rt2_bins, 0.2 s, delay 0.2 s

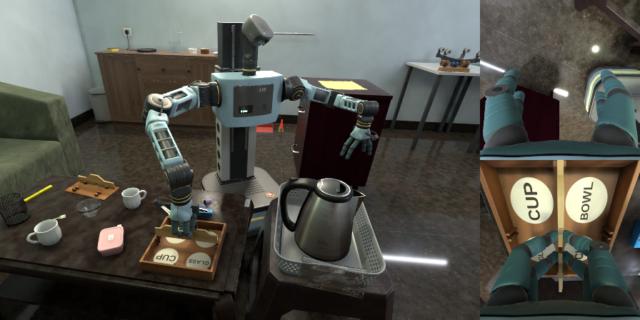R 542 -411 497, -1 2 -100, -87 48 2, 0, tips 19 -7 130, 19 8 131, -19 8 131, -19 -7 130. L 354 445 565, 0 0 -100, 0 -100 0, 112, tips 19 66 131, 19 -66 131, -19 -66 131, -19 66 131. Base. Camera 1199 -480 1117, -82 32 -47, 35 94 2

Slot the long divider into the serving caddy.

0 127 128 124 128 128 128 255 128 128 128 128 128 128 128 128 128 128 128 128 128 128 128 128 128 128 0 128 128 128 128 128 128 128 128 128 128 128 128 128 128 128
